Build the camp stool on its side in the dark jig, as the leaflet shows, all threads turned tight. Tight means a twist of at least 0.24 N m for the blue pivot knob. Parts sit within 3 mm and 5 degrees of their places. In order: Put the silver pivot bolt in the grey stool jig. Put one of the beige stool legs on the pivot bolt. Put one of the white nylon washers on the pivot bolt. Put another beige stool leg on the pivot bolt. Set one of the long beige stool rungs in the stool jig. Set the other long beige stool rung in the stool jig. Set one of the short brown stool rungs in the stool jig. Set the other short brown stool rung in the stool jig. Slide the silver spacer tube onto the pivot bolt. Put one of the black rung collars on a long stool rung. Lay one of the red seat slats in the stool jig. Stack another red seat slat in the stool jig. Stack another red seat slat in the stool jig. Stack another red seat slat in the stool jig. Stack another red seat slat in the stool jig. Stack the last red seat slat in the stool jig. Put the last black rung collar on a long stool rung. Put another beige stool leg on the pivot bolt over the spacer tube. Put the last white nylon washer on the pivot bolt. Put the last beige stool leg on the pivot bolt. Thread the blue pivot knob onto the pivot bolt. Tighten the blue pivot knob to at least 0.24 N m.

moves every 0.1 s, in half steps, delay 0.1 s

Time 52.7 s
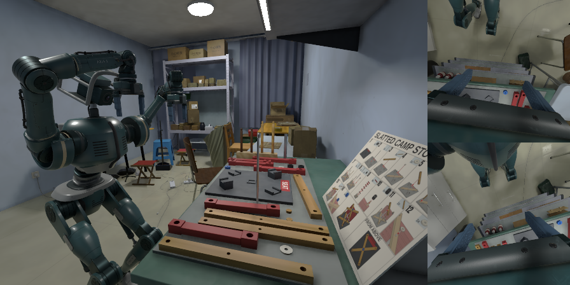C511 R415513466501600500543500590110e370478408 L454524523499600500542500591110e423486590

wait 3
R500502500e501492496 L500502500e503494503
Re502486493 Le504488505
Re502484493 Le504484505
Re502482493 Le504484505
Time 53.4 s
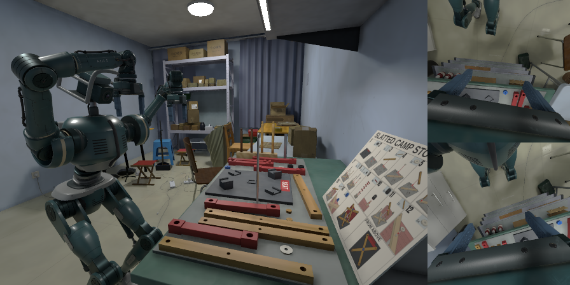C511 R415513466501600500543500591110e371476407 L454524523500600500542500591110e423484590

Re504480493 Le506482507
Re504476491 Le506478507
Re504474491 L502502499e506476507
Re505470490 Le508474506
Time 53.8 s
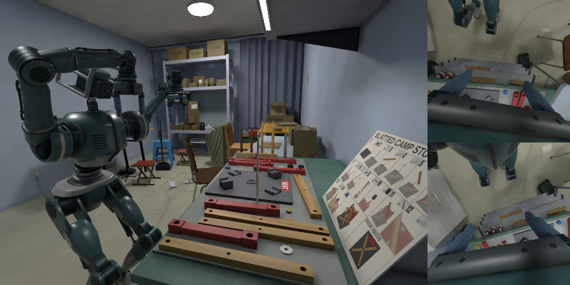C511 R415513466501600500543500591110e371472405 L454524523499600500542500591110e424481592

R502502499e505468490 Le509472508
Re508466491 Le509470508
Re508466491 Le510470505
Re508468491 Le510470505
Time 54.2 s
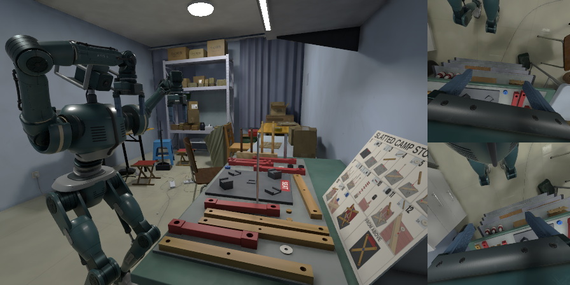C511 R416513466501600500542500591110e372465403 L454525523499600500542500591110e426475593

Re508468493 Le509470504
Re508468493 L502500499e509468504
Re509468495 Le509468502
Re509468495 Le509470502
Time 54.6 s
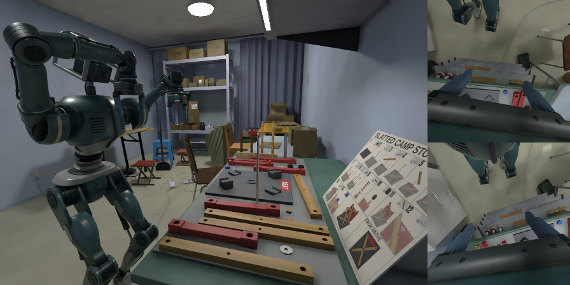C511 R416513466501600500542500591110e374458402 L454525523499600500542500591110e428468594

Re510468497 Le509470502
Re512468497 Le511470501
Re512468497 L500498500e511468501
Re512466499 L500498500e510466499
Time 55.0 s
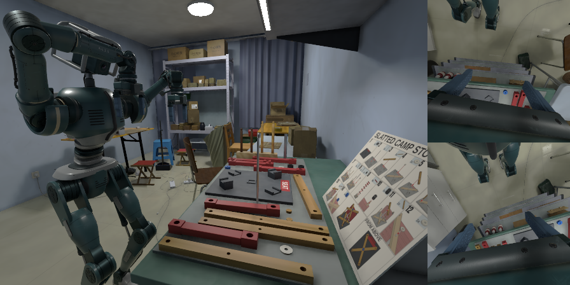C511 R415513466501600500542500591110e376452401 L454525523499600500542500591110e430461594

R500498500e510472499 Le510470499
Re510478499 Le508478498
Re508484500 Le506482498
L502498499
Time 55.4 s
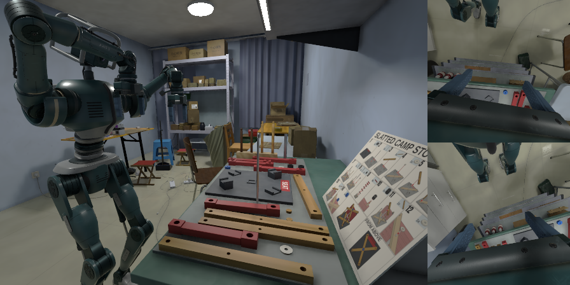C511 R415513466501600500542500591110e378446400 L454525523499600500542500591110e432455594

Re504488501 Le504490499
hold
hold
R500500500
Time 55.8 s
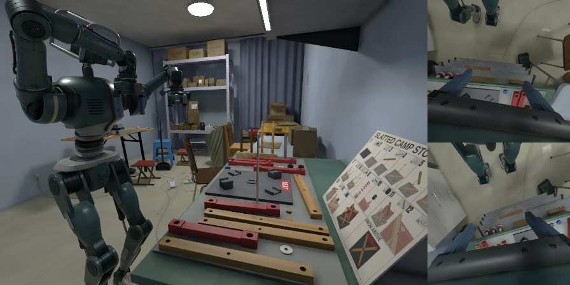C511 R415513466501600500542500591110e379443400 L454524523499600500542500591110e433453594

hold
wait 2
B501500501
B505498508
B512495519
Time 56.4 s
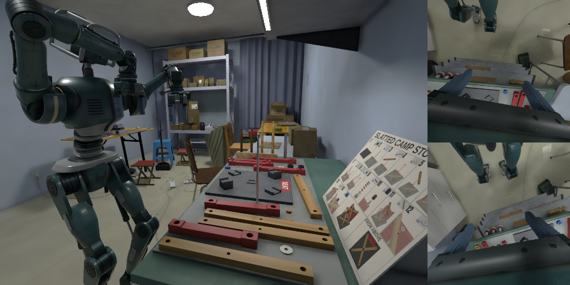C511 R416513466501600500542499591110e379443400 L454524523499600500542500591110e433453594

B520492532
B527489543
B533487553
B539485563
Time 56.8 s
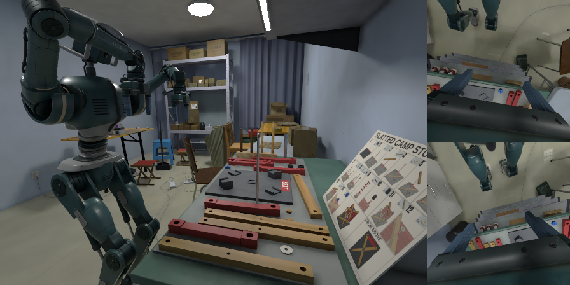C511 R426513465501600500532500595110e393443397 L458524526499600500533500595110e430453594

B544484569
B548482575
B549482578
B549482579
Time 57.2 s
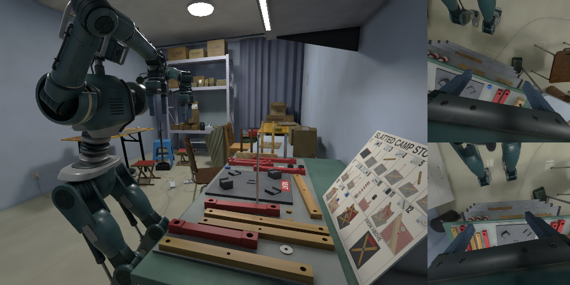C511 R446513467501600500512500599110e427443394 L465524534499600500512500599110e424453595

B549483578
B547483575
B545484571
B541485566
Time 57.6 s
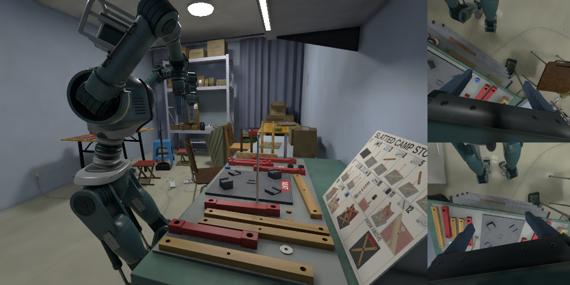C511 R467513475500600501489500599110e465443399 L470524544499600500489500599110e417453594

B536486557
B529488547
B522491536
B515494525
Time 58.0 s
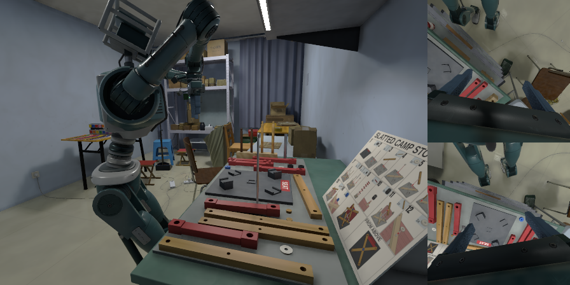C511 R481513483500600501474500596110e493443408 L473524551499600500474500596110e411453592

B507497512
hold
hold
hold
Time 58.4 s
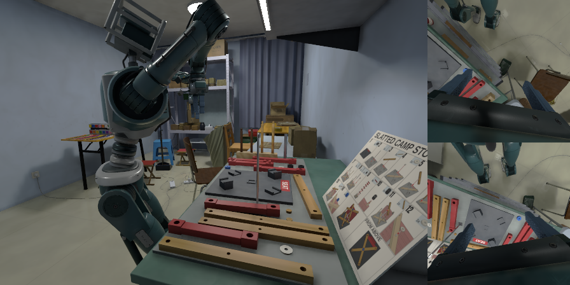C511 R483513484500600501470500596110e500443412 L473524553499600500471500596110e410453591

hold
R503502497500496500460 L505492503
R505502490500492500460 L508482506
R513502482500486500460 L517472514
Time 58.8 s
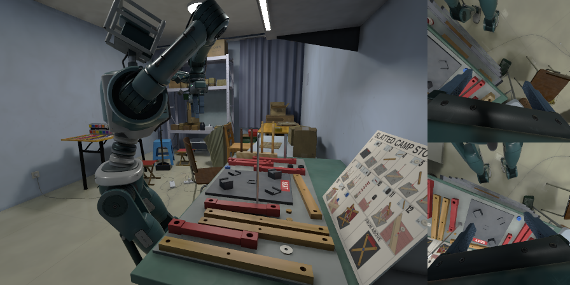C511 R483513484500600501469500595100e500443411 L473523553500600500471500596110e410453591

R522504475500480500460 L528464523
R528506467500472500460 L538464531
R532506459500466500460 L541470532
R535506454500464500460 L530480525
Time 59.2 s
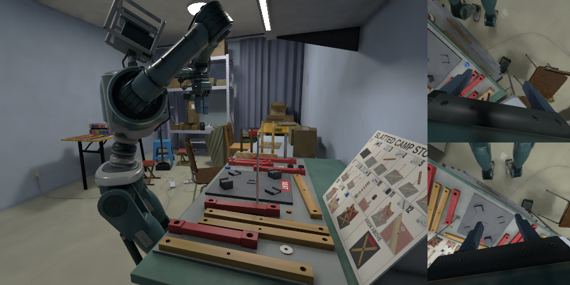C511 R488514478500600501453500588064e502447405 L480516558499600500471500596110e411451590

R538506451498462501466 L520488517
R537508454498462501500e504528449
R537508454500462500500e498526451
R537508454500462500500 L500500500
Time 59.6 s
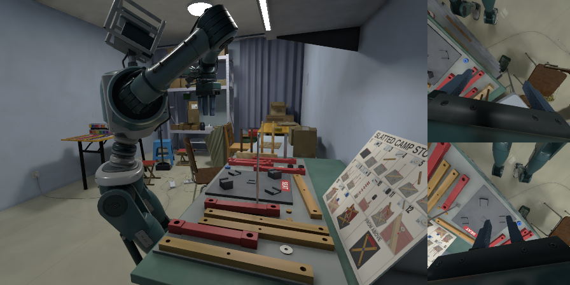C511 R496515468500600501431500572028e504454394 L483514561499600500471500596110e414450589

R538508451500460500500
R537506454500460500500
R537506454499462498500
R537506454498462499500
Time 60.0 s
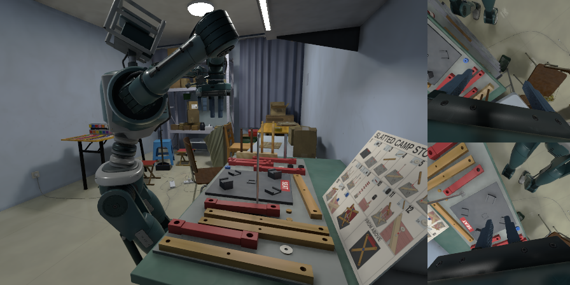C511 R504517458500600501413500550026e503461383 L483514561499600500471500596110e414450589

R536508452498462501500
R537508454500462500500e486526460
R537508454500460500500e484524461
R537506454500460500500e484522465
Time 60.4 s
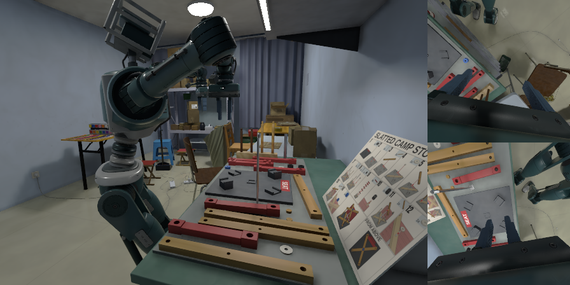C511 R512518448500600500403500523026e501468374 L483514561499600500471500596110e414450589

R537506454500462500500e484524467 L500500500
R537508454500462500500e483520470
R537508454500460500500
R536506452500460500500
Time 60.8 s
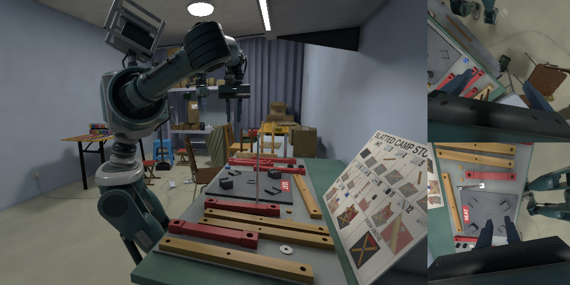C511 R519520438500600500400500495026e497472367 L483514561499600500471500596110e414450589

R538506453500462500500
R537508454500462500500
R537508454499460498500
R535508454499462498500
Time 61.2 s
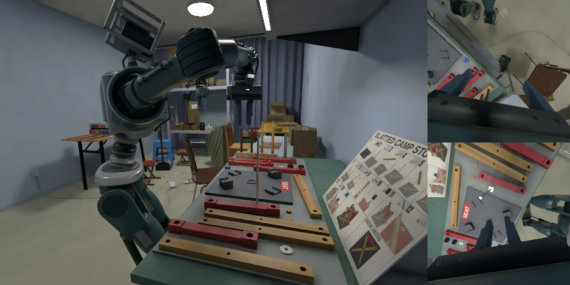C511 R527521428500600500406500467026e494477362 L483514561499600500471500596110e414450589

R533508457500464500500
R529508462500468500500
R525508470500474500500
R517508480500482500500
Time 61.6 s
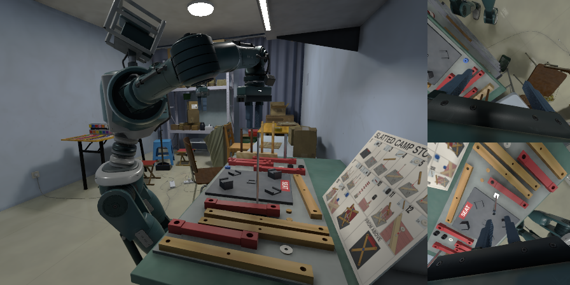C511 R534523420500600500417500445026e492480358 L483514561499600500471500596110e414450589

R511508488500490500500
hold
hold
hold
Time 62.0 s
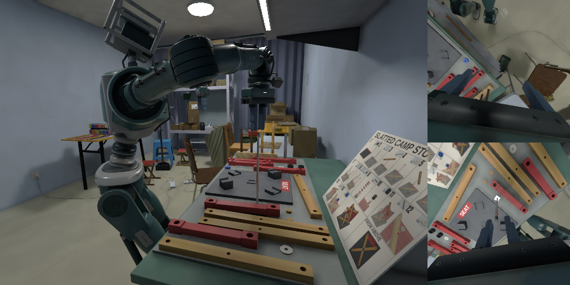C511 R536524418500600500420500440026e491481358 L483514561499600500471500596110e414450589

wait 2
R502504501
R506512505499500498500
R506524505
R503536503
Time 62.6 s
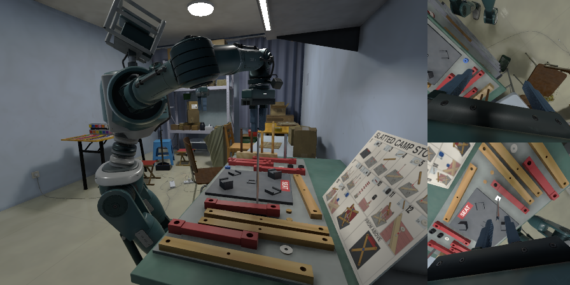C511 R537526418501600500420501440026e491482358 L483514561499600500471500596110e414450589

R502548501e499508498
R500552500e496508495
R499546498
R499536498
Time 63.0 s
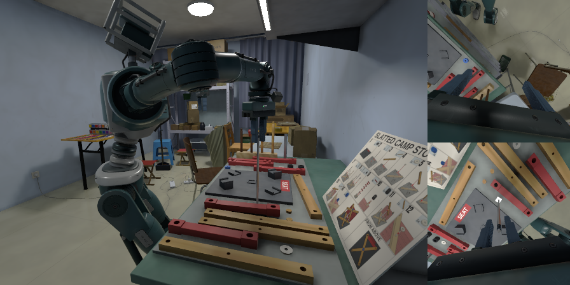C511 R537536418501600500420501440026e492483358 L483514561499600500471500596110e414450589

R500524500
R500516500
hold
R500502500
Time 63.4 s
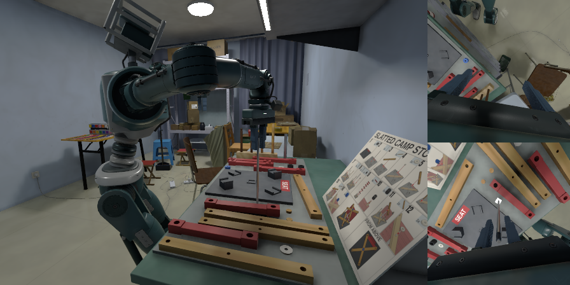C511 R537540418501600500420501440026e491485357 L483514561499600500471500596110e414450589

R500500500500500500474
hold
hold
hold
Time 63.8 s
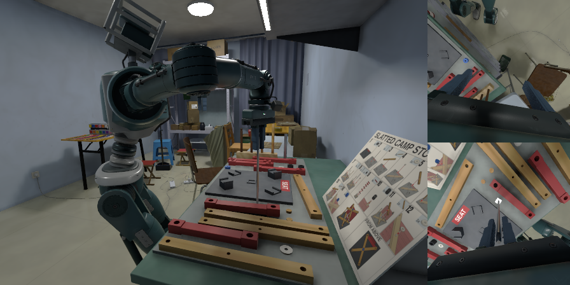C511 R537541418501600500420501440012e491485357 L483514561499600500471500596110e414450589

hold
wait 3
R501492502
R500484508
R500470521501502498500
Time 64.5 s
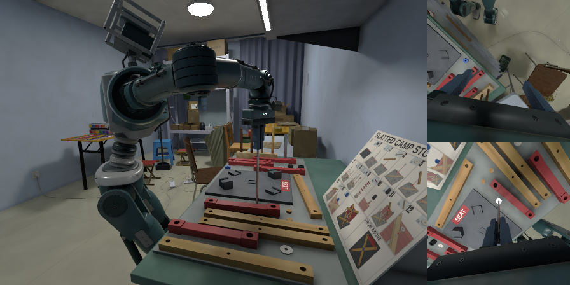C511 R537540418501600500420501440007e492485357 L483514561499600500471500596110e414450589

R497462534503504495500
R495466556503506495500
R496478578505510494500
R494488595506512492500e539474549
